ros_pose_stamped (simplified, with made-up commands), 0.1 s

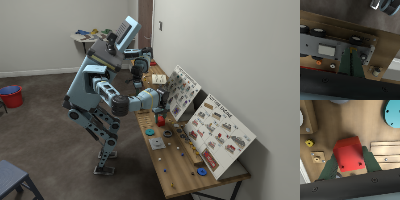R 496 -352 31, 0 0 -100, -90 -43 0, 49. L 328 -67 70, 2 0 -100, -25 97 0, 3. Base. Camera 375 -1481 871, 3 86 -51, 100 -2 4
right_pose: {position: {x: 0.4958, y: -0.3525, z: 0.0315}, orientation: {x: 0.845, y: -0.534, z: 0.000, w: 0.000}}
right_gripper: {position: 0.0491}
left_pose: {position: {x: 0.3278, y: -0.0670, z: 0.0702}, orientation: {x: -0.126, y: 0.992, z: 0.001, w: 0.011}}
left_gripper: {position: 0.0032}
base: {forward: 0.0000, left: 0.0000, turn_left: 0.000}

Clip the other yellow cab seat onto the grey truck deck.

right_pose: {position: {x: 0.4973, y: -0.3526, z: 0.0313}, orientation: {x: 0.845, y: -0.534, z: 0.000, w: 0.000}}
right_gripper: {position: 0.0401}
left_pose: {position: {x: 0.3284, y: -0.0657, z: 0.0602}, orientation: {x: -0.127, y: 0.992, z: 0.001, w: 0.011}}
left_gripper: {position: 0.0000}
base: {forward: 0.0000, left: -0.0001, turn_left: 0.000}
